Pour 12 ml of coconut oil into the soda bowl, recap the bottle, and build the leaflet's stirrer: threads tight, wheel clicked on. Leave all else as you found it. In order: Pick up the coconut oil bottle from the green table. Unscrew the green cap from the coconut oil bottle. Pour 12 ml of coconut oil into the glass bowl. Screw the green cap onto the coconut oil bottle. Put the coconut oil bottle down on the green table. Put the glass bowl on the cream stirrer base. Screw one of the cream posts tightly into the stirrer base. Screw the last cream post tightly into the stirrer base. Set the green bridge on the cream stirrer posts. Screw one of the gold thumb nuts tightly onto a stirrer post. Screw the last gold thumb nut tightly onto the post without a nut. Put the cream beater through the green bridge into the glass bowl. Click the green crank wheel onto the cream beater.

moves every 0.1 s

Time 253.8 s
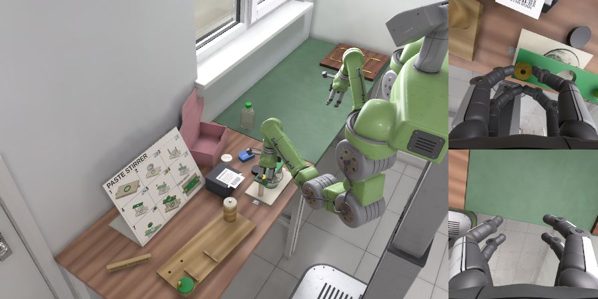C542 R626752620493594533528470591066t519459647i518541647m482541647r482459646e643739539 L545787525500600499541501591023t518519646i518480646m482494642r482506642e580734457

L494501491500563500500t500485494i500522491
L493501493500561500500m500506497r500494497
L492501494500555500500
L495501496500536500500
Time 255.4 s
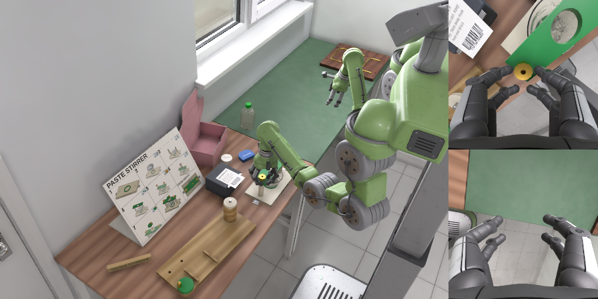C542 R626752620493594533528470591066t519459647i518541647m482541647r482459646e643739539 L541788523500600500599500517037t519526646i518473646m482483644r482517644e579730456

Li500500501m500491502r500509502
Li500501500m500495502r500505502
Lm500497501r500503501
hold
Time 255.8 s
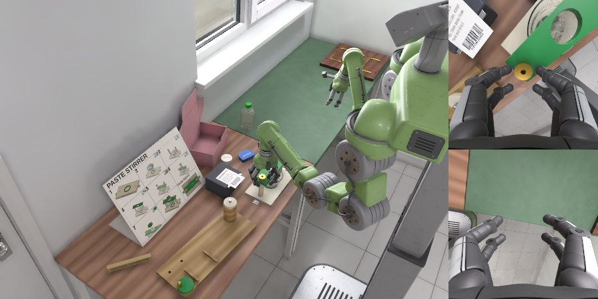C542 R626752620493594533528470591066t519459647i518541647m482541647r482459646e643739539 L541788523500600500599500517038t519527647i518473647m482474646r482526646e579730456

Lm500499500
hold
hold
L502499499500488500500
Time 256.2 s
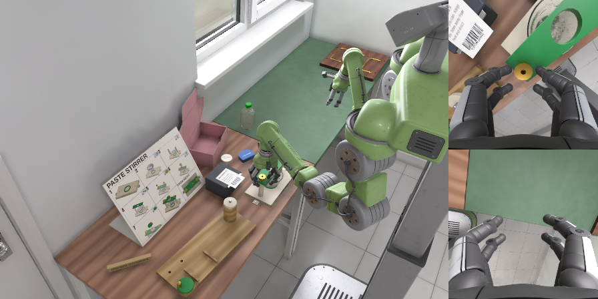C542 R626752620493594533528470591066t519459647i518541647m482541647r482459646e643739539 L541788523500600500599500517038t519527647i518473646m482473647r482526646e579730456

L505498501500465499500
L507497503500447499500
L507498505500439500500
L507499506500437500500
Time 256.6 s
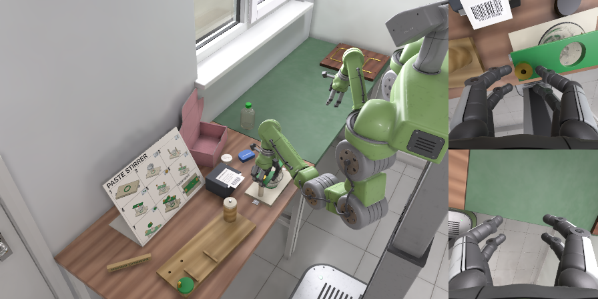C542 R626752620493594533528470591066t519459647i518541647m482541647r482459646e643739539 L543787524500600500569500572038t519527647i518473646m482473647r482527646e579732457

L505500507500437500500
L503500508500437500500
L501499508500437500500
L498499508500437500500
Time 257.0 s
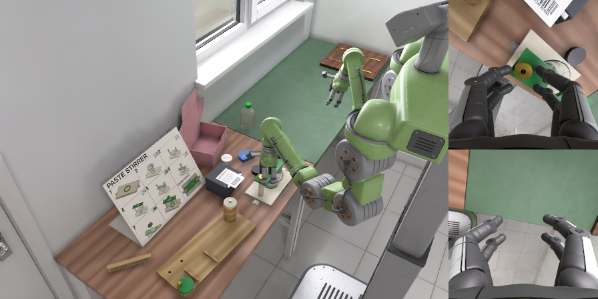C542 R626752620493594533528470591066t519459647i518541647m482541647r482459646e643739539 L545787528501600500486500599038t519527647i518473646m482473647r482527646e579736460

L496499507500438500500
L494499506500437501500
L493499505500437500500
L492500503500437500500
